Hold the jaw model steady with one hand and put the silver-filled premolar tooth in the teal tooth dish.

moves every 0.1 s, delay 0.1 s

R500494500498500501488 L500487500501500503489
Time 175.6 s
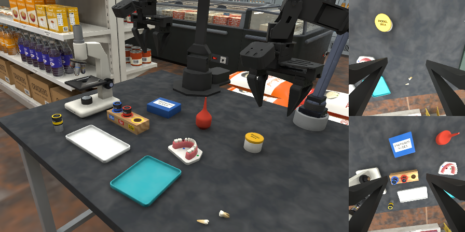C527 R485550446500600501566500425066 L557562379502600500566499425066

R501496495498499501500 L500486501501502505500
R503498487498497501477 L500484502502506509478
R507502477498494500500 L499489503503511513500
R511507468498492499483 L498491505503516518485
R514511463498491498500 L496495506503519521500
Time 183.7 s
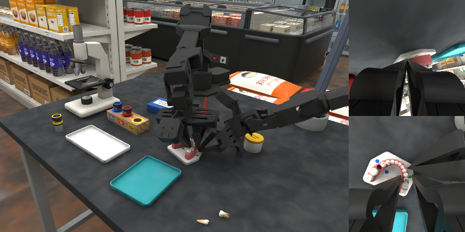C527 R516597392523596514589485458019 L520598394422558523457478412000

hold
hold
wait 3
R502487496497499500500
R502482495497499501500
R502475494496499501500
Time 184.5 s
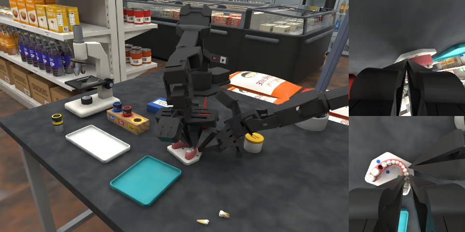C527 R516597392523596514589485457008 L520598394422559523457478412000

R502467494494499501500
R502464494494500501500
R503459494
R503453494493500501500
R503450494 L514544495497499490500
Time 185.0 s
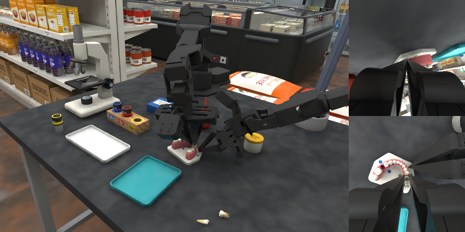C527 R516593392522596514589486457008 L520598394423559523457478412000

R502451494 L508524497498500495500
R502454495 L503504500500500500500
L502499501
R501464496 L502499501
R501468496 L502499501500500500500
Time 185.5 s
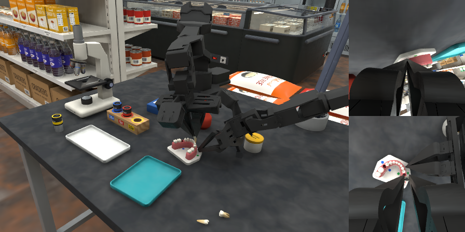C527 R516588391522597514589486457008 L520598394422558523457478412000

hold
hold
R495468492492501502500 L498475501502500502500
R489465488489501503500 L495454500503499504500
R482463482486502504500 L499448498504497501500
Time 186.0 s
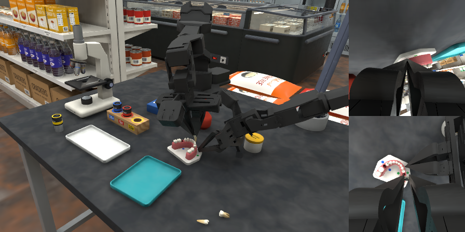C527 R516586391521597513589486458008 L520598394423559523457478412000

R474463478483503505500 L504445496505496499513
R466463471479505507500 L509439496505495499500
R459465466476505510500 L515437495505495497525
R454471464474506512500 L524438494506493495500
R452478464474505514500 L531438492507492493521
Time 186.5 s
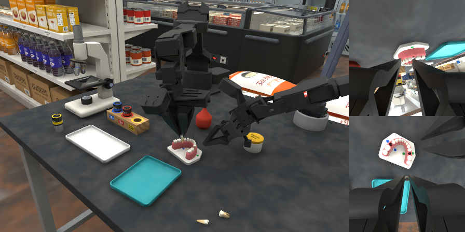C527 R505584382513599494588485456008 L525590392428566521461487409026

R455484466475505515500 L537438490507491492500
R461488470478504515500 L540441488507492492500
R471491474480503513500 L538448488506493494500
R480493479483502511500 L531455490505494496500
R488497484486501509500 L520464493504496499500
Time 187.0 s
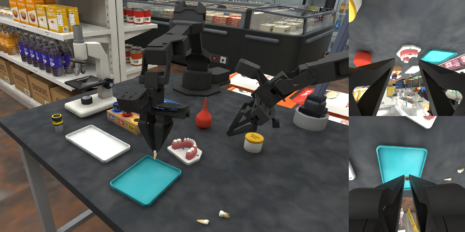C527 R491589371496596471588490455008 L539578388436575519470498405041

R492498489488501508500 L511469495
R496495491490500506500
R499490493491500504500
R500483494
hold
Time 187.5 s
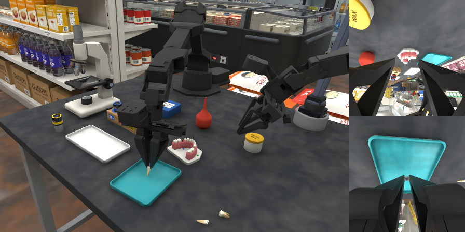C527 R489598370491593465589492454008 L542577387438577518471500404041

hold
R500472494
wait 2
R500473494
R500475494494500502516
R500476494
hold
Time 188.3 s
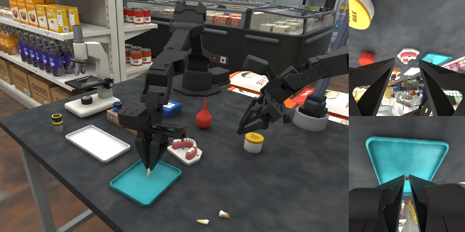C527 R489599370490593465589492454013 L542577387438577518471500404041

hold
R500472494
R500460493494499502500
R500448494493499502516
R502436499494499502500
